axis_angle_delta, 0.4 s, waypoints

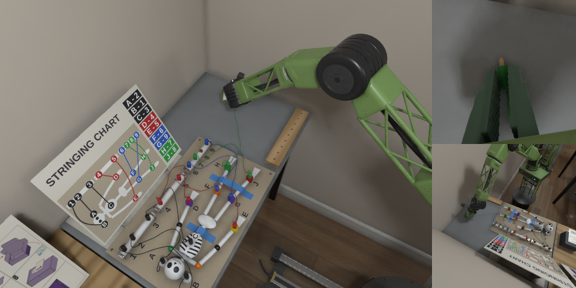R 1128 14 19, 54 -44 -72, -63 -78 0, 11. Base. Camera 400 695 979, 47 -38 -80, -62 -78 0

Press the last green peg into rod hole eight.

position: -4.5 8.5 6.7; rotation: 0.65 0.69 -0.32 24.5; gripper: 0.0
base: 0.0 0.0 0.0
